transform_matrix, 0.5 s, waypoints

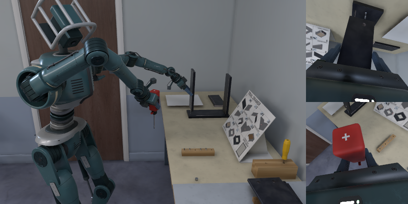R 408 189 292, 14 71 -69, 98 -21 -2, 42. L 472 761 189, 65 26 -71, -36 93 1, 95. Base. Camera 860 -1047 829, -32 87 -36, 94 34 -1
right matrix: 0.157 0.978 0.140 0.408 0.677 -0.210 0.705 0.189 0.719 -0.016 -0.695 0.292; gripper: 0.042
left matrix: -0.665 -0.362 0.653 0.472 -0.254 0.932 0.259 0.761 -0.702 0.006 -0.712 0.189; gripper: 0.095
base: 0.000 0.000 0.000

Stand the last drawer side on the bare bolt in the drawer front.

right matrix: 0.156 0.978 0.141 0.408 0.676 -0.210 0.707 0.189 0.721 -0.015 -0.693 0.293; gripper: 0.032
left matrix: -0.664 -0.362 0.654 0.469 -0.253 0.932 0.259 0.763 -0.704 0.007 -0.710 0.171; gripper: 0.085
